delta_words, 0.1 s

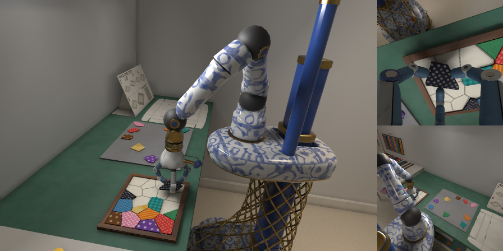R -12 557 745, 2 100 0, -81 1 -59, 45, tips 0 -32 133, 26 15 132, -25 15 132. Base. Camera 594, 3 40 92, 100 -9 0

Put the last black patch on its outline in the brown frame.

R left 2 down 5 near 46 ccw 18 close 15t500504498i496497498m504498498 B500500500
